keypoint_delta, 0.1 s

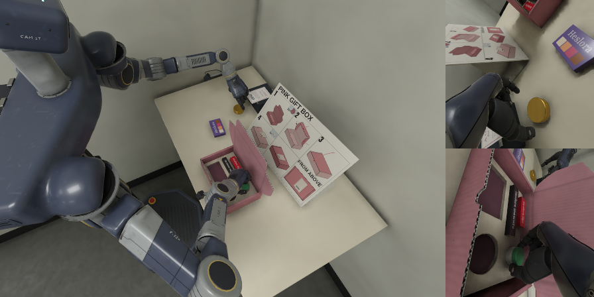R 78 876 364, 51 86 -2, 7 -1 100, 18, tips 15 24 124, 15 69 125, 6 45 62, -10 43 56, -22 42 51. L 71 862 808, 23 97 11, -44 0 90, 50, tips 15 -2 124, 15 -91 126, 6 -43 75, -10 -40 66, -22 -39 60. Base. Camera 1779, -1 85 53, 100 1 0

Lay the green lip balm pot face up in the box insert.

R500504501501501515499501485t500508498i501492498m500500500r500499500l501500500 L500500500498500504502500496t500501501i500500500m500500500r500500500l501500500
